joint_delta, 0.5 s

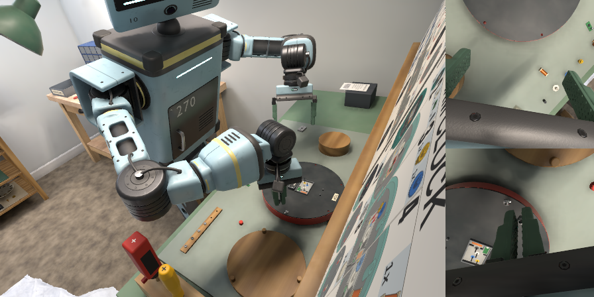R joints 90 32 -84 99 -104 90 -64, 470 -133 96, -1 -1 -100, -75 -66 1, 7. L joints 85 47 -67 126 80 -84 13, 399 130 185, 11 -32 -94, -88 -47 5, 110. Torso joints 476. Base. Camera 722 -583 651, -56 60 -57, 80 58 -18

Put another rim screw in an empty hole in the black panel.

R510318523167474483711498 L500500500501500500500500
